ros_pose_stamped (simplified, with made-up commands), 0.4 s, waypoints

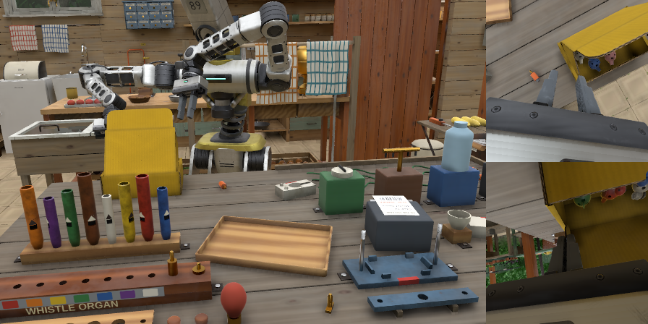R 453 -261 120, 76 26 -60, -33 95 0, 3. L 356 -35 222, 55 -3 -83, -33 -93 -19, 30. Base. Camera 1571 429 469, -93 -21 -30, -22 98 -2
right_pose: {position: {x: 0.4526, y: -0.2606, z: 0.1198}, orientation: {x: -0.148, y: 0.881, z: 0.073, w: 0.443}}
right_gripper: {position: 0.0025}
left_pose: {position: {x: 0.3556, y: -0.0350, z: 0.2224}, orientation: {x: -0.939, y: 0.187, z: -0.287, w: 0.043}}
left_gripper: {position: 0.0301}
base: {forward: 0.0000, left: 0.0000, turn_left: 0.000}

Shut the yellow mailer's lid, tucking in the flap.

right_pose: {position: {x: 0.4527, y: -0.2605, z: 0.1190}, orientation: {x: -0.148, y: 0.882, z: 0.073, w: 0.441}}
right_gripper: {position: 0.0045}
left_pose: {position: {x: 0.3799, y: -0.0335, z: 0.2497}, orientation: {x: -0.913, y: 0.331, z: -0.234, w: 0.037}}
left_gripper: {position: 0.0376}
base: {forward: 0.0000, left: -0.0001, turn_left: 0.000}
